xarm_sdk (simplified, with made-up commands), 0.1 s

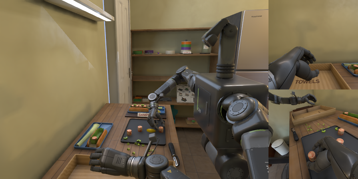R 228 -274 896, -52 48 -71, 69 73 -1, 29, tips 15 17 124, 15 77 125, 6 44 74, -10 41 66, -22 39 60. L 487 181 1003, 58 -58 -57, -79 -22 -58, 29, tips 15 -25 125, 21 -69 126, 4 -69 125, -12 -70 121, -27 -72 109. Base. Camera 334 699 1404, 6 -96 -26, -100 -5 -2
right.set_servo_cartesian([227.9, -274.3, 895.9, -179.6, -45.1, 136.2])
right.set_gripper_position(253)
right.move_thumb(14.7, 16.9, 124.2)
right.move_index(15.2, 77.4, 125.5)
right.move_middle(6.3, 43.6, 74.0)
right.move_ring(-9.8, 40.7, 66.0)
right.move_little(-21.6, 39.4, 59.9)
left.set_servo_cartesian([486.6, 181.0, 1003.4, -134.6, -35.5, -105.0])
left.set_gripper_position(259)
left.move_thumb(14.9, -24.7, 124.6)
left.move_index(20.8, -69.2, 125.5)
left.move_middle(4.4, -68.8, 125.4)
left.move_ring(-12.4, -69.7, 121.2)
left.move_little(-26.9, -71.9, 109.2)
base.move(0.0, 0.0, 0.0)

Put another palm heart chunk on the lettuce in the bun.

right.set_servo_cartesian([228.2, -274.4, 896.4, -179.5, -45.0, 136.2])
right.set_gripper_position(184)
right.move_thumb(14.7, 22.8, 124.2)
right.move_index(15.2, 72.4, 125.5)
right.move_middle(6.3, 43.7, 73.3)
right.move_ring(-9.8, 40.7, 65.4)
right.move_little(-21.4, 39.5, 60.0)
left.set_servo_cartesian([486.5, 181.1, 1003.4, -134.7, -35.5, -104.9])
left.set_gripper_position(261)
left.move_thumb(14.8, -24.8, 124.6)
left.move_middle(4.4, -68.5, 125.4)
left.move_ring(-12.4, -68.8, 121.2)
left.move_little(-27.0, -72.0, 109.2)
